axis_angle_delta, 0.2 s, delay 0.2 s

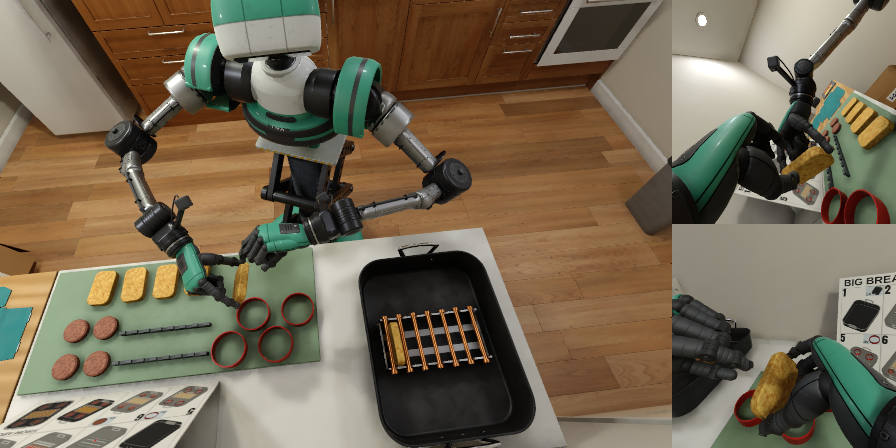R 554 68 171, -17 74 -65, 90 39 21, 65, tips 15 -8 124, 15 99 125, 6 45 64, -10 43 56, -22 42 51. L 509 103 214, 59 -43 -68, -18 76 -63, 21, tips 15 -21 124, 15 -72 126, 6 -43 74, -10 -40 66, -21 -39 60. Base. Camera 721 369 846, -48 -17 -86, -30 95 -2

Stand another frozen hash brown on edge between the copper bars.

right position: 0.0 0.0 0.0; rotation: 0.80 -0.48 0.35 0.3; gripper: 5.0; thumb: 0.0 0.9 0.2; index: 0.0 -0.9 0.2; middle: 0.0 0.0 0.0; ring: 0.0 -0.1 0.1; little: 0.0 0.0 0.0
left position: 0.7 -0.4 -0.3; rotation: -0.98 -0.21 0.00 0.7; gripper: 2.2; thumb: 0.0 0.0 0.0; index: 0.1 0.0 0.0; middle: 0.0 0.0 0.0; ring: 0.0 0.0 0.0; little: 0.0 0.0 0.0
base: 0.0 0.0 0.0
